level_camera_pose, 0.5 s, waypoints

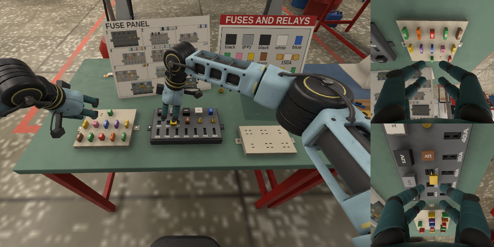R -58 450 399, -21 98 -1, 1 0 -100, 27, tips 18 -22 131, 19 22 131, -19 22 131, -19 -22 131. L -306 383 352, -1 87 50, -100 0 -2, 24, tips 19 20 131, 19 -20 131, -19 -20 131, -19 20 131. Base. Head 0 52. Camera 542, 0 78 62, 100 0 0
R486613350479598499501500400027t500500500i500500500m500500500r500500500 L424596338499587550400500498024t500500500i500500500m500500500r500500500 B500500500 E500500

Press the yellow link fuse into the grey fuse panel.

R485613350479598500501500400027
